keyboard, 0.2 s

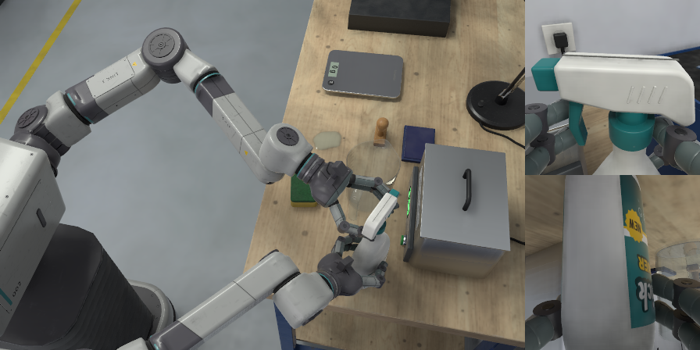R 150 980 447, 63 50 59, -68 -1 74, 51, tips 0 -33 145, 12 34 147, -12 36 147. L 158 855 464, 77 28 -58, -61 7 -79, 55, tips 0 37 145, 12 -37 147, -12 -33 147. Camera 1070, -6 83 56, 100 8 0

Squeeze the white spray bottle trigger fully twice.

R> x15 L> d2 w1 x12 thumb 0 2 -1 index 0 -2 0 middle 0 -3 0
